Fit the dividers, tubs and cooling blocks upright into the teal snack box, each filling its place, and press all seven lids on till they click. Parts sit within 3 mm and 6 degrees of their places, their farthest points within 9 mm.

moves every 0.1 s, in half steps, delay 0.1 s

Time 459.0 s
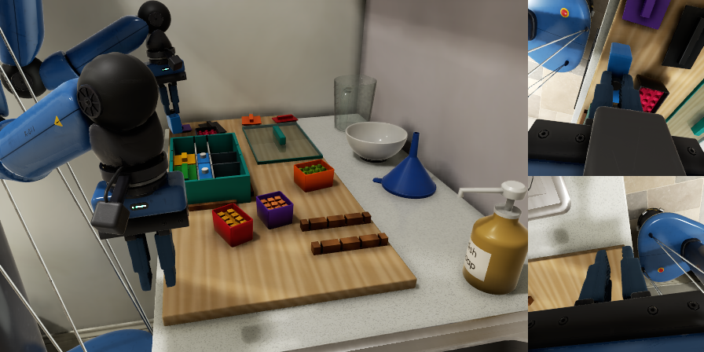C526 R470585352505600497402504481017e402554390 L442582514508600502592492538012e367553489

L538454428501512484500
L555480411495516490500
L566498400494516496500
L566506400494516498500
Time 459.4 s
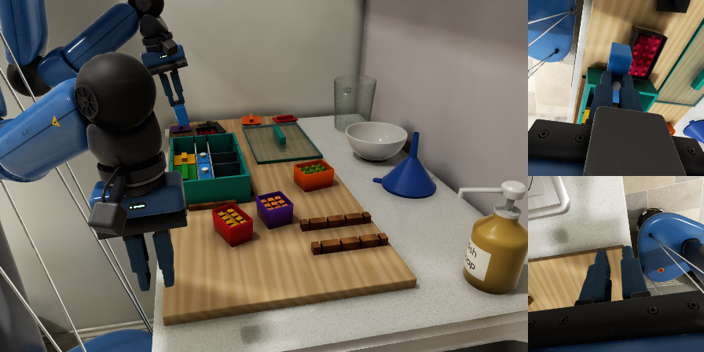C526 R470584352505600497402504481017e402554390 L451573497518598501594482530013e369553493

L557508413494514500500
L546506429496512502500
L529504454
L515502477498504500500
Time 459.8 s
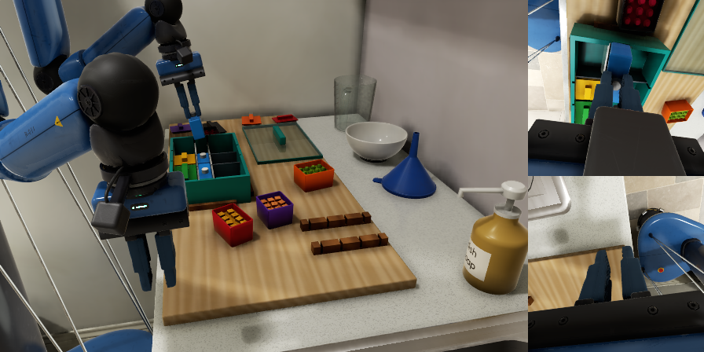C526 R470585352505600497402504481017e402554390 L463575479517598497597484521013e382554495

hold
hold
hold
hold
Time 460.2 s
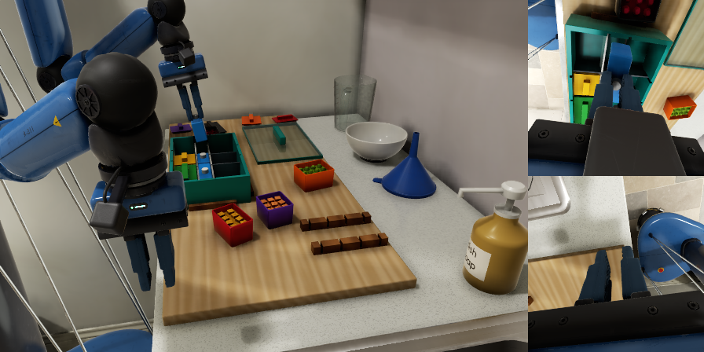C526 R470585352505600497402504481017e402554390 L464575478517598496597484520013e384554495

L500504498
L500508498500500502500
L500516500502500506500
L502526502503500510500
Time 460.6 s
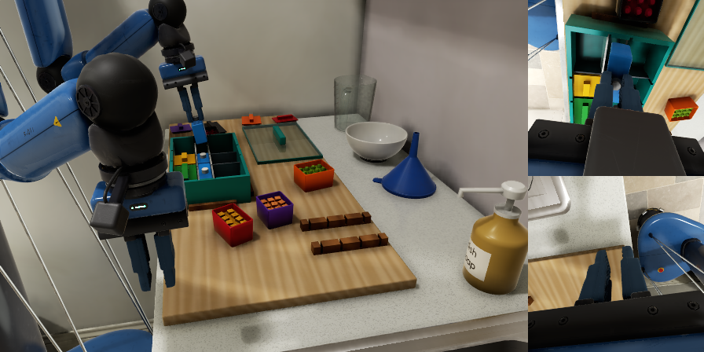C526 R470585352505600497402504481017e402554390 L464577478516599496597485520013e384554495

L504530500503500512500
L504530500503500512500
L504530500503500512500
L504530500501500512500
